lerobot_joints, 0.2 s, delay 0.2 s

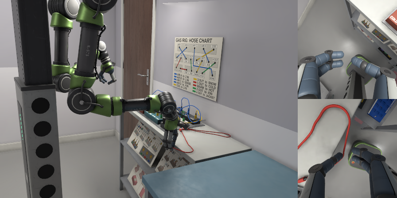R joints 18 -17 108 29 -62 129, 404 -277 860, 1 -2 -100, -90 -43 0, 22, tips 0 -20 146, 12 19 147, -12 19 147. L joints 26 -14 140 27 -110 100, 358 341 1058, 11 33 -94, 48 -84 -24, 16, tips 0 17 130, 12 -16 131, -12 -16 130. Torso joints 743. Base. Camera -262 -1037 1334, 55 80 -24, 83 -56 3
{"right_j1.pos": 17.7, "right_j2.pos": -16.8, "right_j3.pos": 107.8, "right_j4.pos": 29.0, "right_j5.pos": -62.1, "right_j6.pos": 129.3, "right_grip.pos": 17, "right_thumb_x.pos": 0.0, "right_thumb_y.pos": -20.0, "right_thumb_z.pos": 145.5, "right_index_x.pos": 11.5, "right_index_y.pos": 19.0, "right_index_z.pos": 146.7, "right_middle_x.pos": -11.5, "right_middle_y.pos": 18.6, "right_middle_z.pos": 146.7, "left_j1.pos": 25.8, "left_j2.pos": -14.0, "left_j3.pos": 140.4, "left_j4.pos": 27.2, "left_j5.pos": -109.5, "left_j6.pos": 100.2, "left_grip.pos": 13, "left_thumb_x.pos": 0.0, "left_thumb_y.pos": 17.1, "left_thumb_z.pos": 129.8, "left_index_x.pos": 11.5, "left_index_y.pos": -16.0, "left_index_z.pos": 130.7, "left_middle_x.pos": -11.5, "left_middle_y.pos": -16.1, "left_middle_z.pos": 130.5, "t1.pos": 742.9, "forward.pos": 0.0, "left.pos": 0.0, "turn_left.pos": 0.0}

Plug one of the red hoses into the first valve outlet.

{"right_j1.pos": 17.7, "right_j2.pos": -16.7, "right_j3.pos": 107.6, "right_j4.pos": 29.0, "right_j5.pos": -62.0, "right_j6.pos": 129.3, "right_grip.pos": 8, "right_thumb_x.pos": 0.0, "right_thumb_y.pos": -13.5, "right_thumb_z.pos": 145.6, "right_index_x.pos": 11.5, "right_index_y.pos": 12.6, "right_index_z.pos": 146.8, "right_middle_x.pos": -11.5, "right_middle_y.pos": 10.9, "right_middle_z.pos": 146.8, "left_j1.pos": 25.8, "left_j2.pos": -14.0, "left_j3.pos": 140.4, "left_j4.pos": 27.2, "left_j5.pos": -109.5, "left_j6.pos": 100.2, "left_grip.pos": 13, "left_thumb_x.pos": 0.0, "left_thumb_y.pos": 17.6, "left_thumb_z.pos": 130.0, "left_index_x.pos": 11.5, "left_index_y.pos": -15.5, "left_index_z.pos": 131.1, "left_middle_x.pos": -11.5, "left_middle_y.pos": -15.3, "left_middle_z.pos": 130.9, "t1.pos": 742.9, "forward.pos": 0.0, "left.pos": 0.2, "turn_left.pos": 0.0}
